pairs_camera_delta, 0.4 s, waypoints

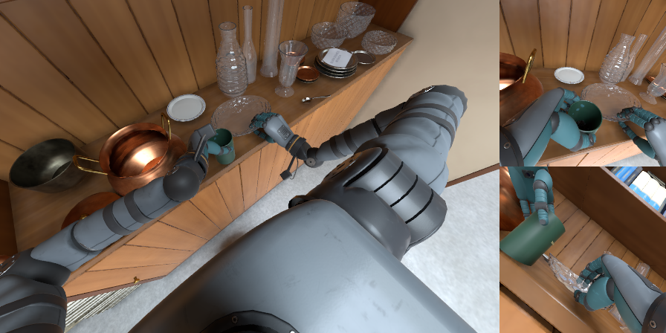R 18 -134 586, -61 -25 75, -46 -66 -60, 12, tips 15 32 124, 21 59 125, 4 59 126, -12 57 122, -28 59 109. L -83 -72 496, 54 -13 83, 69 64 -35, 59, tips 16 -12 125, 21 -86 125, 4 -87 125, -13 -84 122, -28 -85 109. Camera 1283, 0 -48 -88

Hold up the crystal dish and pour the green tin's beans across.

R: position x=+0 y=+0 z=+1 rotation rx=-0.1 ry=+0.0 rz=+0.0 grip=+1 thumb thumb_x=+0 thumb_y=-2 thumb_z=+0 index index_x=+0 index_y=+4 index_z=+0 middle middle_x=+0 middle_y=-8 middle_z=+0 ring ring_x=+0 ring_y=-5 ring_z=+0 little little_x=+0 little_y=-5 little_z=+0 | L: position x=+0 y=-8 z=-18 rotation rx=-0.1 ry=+0.1 rz=+0.0 grip=-15 thumb thumb_x=+2 thumb_y=-41 thumb_z=-12 index index_x=-1 index_y=+24 index_z=-3 middle middle_x=+0 middle_y=+16 middle_z=-3 ring ring_x=+1 ring_y=+8 ring_z=-1 little little_x=+0 little_y=+3 little_z=+0
